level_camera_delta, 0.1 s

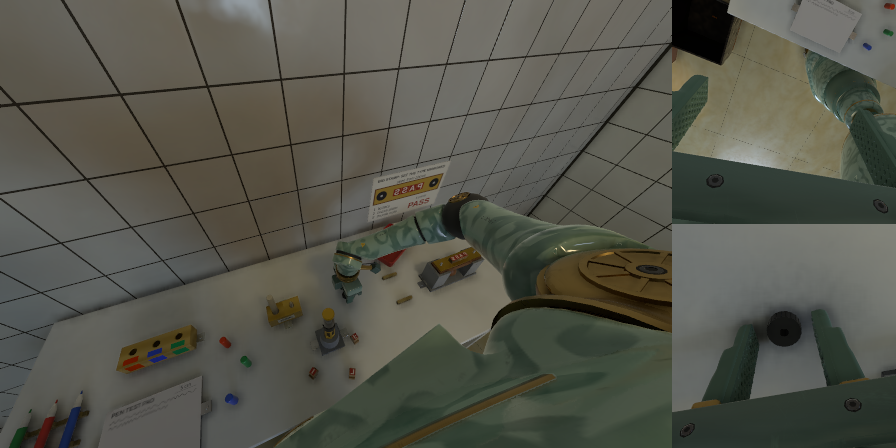R 34 690 359, 0 100 1, 37 1 -93, 42. L -550 37 -57, 0 100 0, 85 0 52, 110. Base. Head -31 45. Camera 1487, 0 71 70, 100 0 0

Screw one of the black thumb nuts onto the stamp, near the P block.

R500504500500500500460
